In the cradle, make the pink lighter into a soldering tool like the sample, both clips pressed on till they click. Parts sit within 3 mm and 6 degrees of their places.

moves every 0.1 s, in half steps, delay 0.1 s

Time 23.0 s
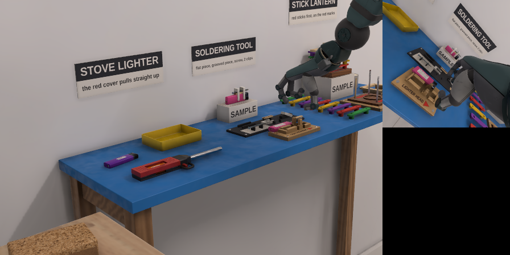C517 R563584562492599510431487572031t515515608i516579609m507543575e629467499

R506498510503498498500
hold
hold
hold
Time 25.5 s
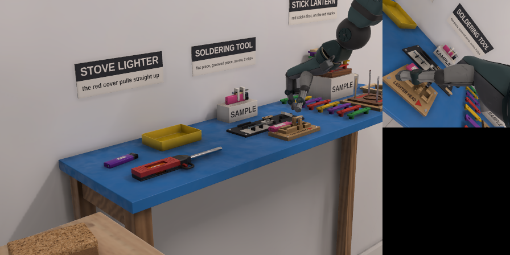C517 R564584564492599513430485570035t599496589i521552624m506540564e628468500

R501536494509492499500t512508483
R501536494507494500500t511508482
R499526498503498501500t509508483
R500514500t508508483
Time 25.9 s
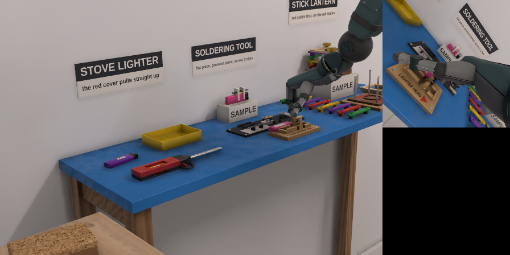C517 R565591564492598517427483566025t614506568i521552624m506540564e624470504

R500506500t506509482
R499502498t505509482
R498502497
R494500494498500501500
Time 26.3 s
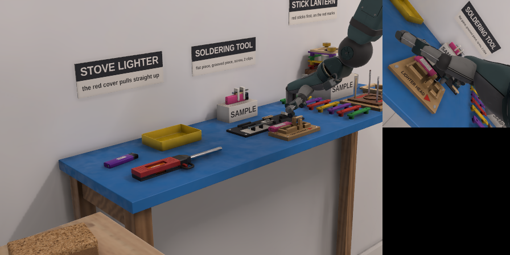C517 R564592564492598517427483566014t623517545i521552624m506540564e623470505

R493500493
R490500492498500501500
R488500489497500502500
R485500488498500504500
